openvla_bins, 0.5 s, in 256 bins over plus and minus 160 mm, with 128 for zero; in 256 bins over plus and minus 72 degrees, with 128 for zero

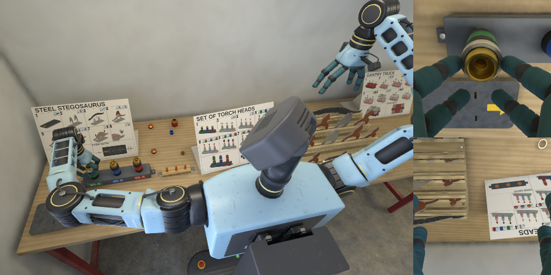R 434 -174 718, -5 68 73, -98 13 -18, 112, tips 19 -66 131, 19 66 131, -19 66 131, -19 -66 131. L -511 145 933, -5 67 74, 98 -13 18, 33, tips 19 24 131, 19 -25 131, -19 -20 129, -19 17 130. Base. Camera 922, 5 -68 -74

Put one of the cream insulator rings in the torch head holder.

128 128 128 128 128 128 255 128 128 128 128 128 128 128 128 128 128 128 128 128 128 128 128 128 128 110 128 138 129 128 115 129 128 120 129 128 138 129 128 128 128
